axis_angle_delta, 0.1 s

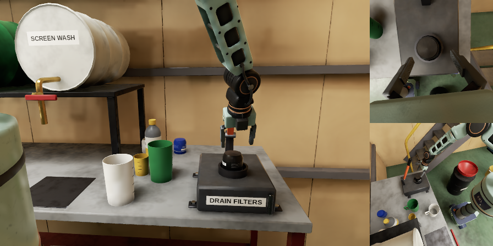R 559 -487 210, 44 -3 -90, 11 -99 9, 80. Camera -194 -396 451, 97 10 -23, 10 -100 -2

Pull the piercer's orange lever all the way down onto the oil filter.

position: -0.3 -1.4 5.2; rotation: -0.59 0.45 0.66 12.8
